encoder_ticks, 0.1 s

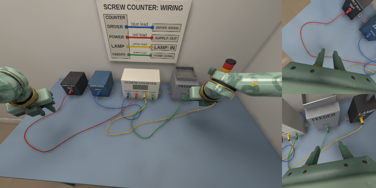R joints 111 48 -120 117 -142 70 -118, 528 -220 149, 49 1 -87, 1 -100 0, 60. L joints 111 84 -111 130 95 -96 112, 406 406 170, 28 20 -94, 57 -83 0, 27. Torso joints 321. Base. Head 4 46. Camera 153 5 558, 69 5 -72, 6 -100 0
3310,2591,682,3376,438,2841,700,60,3308,3006,782,3525,3127,956,3323,27,321,0,0,2048,2090,2571

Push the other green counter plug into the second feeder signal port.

3346,2621,677,3455,429,2887,712,60,3308,3005,782,3524,3128,956,3323,27,321,0,0,2048,2090,2571
